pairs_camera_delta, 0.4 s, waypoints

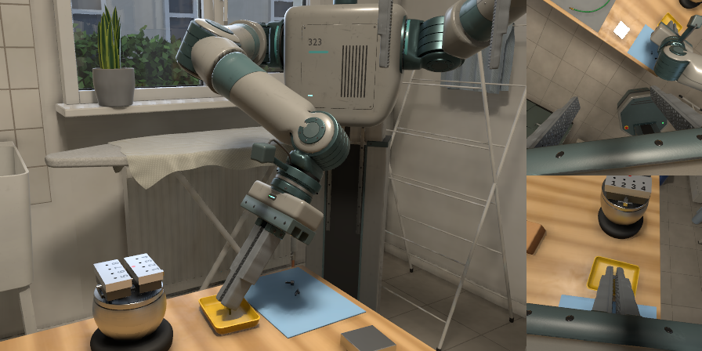R -47 172 695, -51 86 -9, -50 -21 84, 6. L 236 -157 668, 0 97 25, -95 -8 31, 128. Camera 367, 0 -97 -24

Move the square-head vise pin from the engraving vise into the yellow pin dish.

R: position x=+0 y=+0 z=+1 rotation rx=-0.4 ry=+0.0 rz=+0.0 grip=+20 | L: position x=+0 y=+0 z=+0 rotation rx=-0.1 ry=+0.0 rz=+0.0
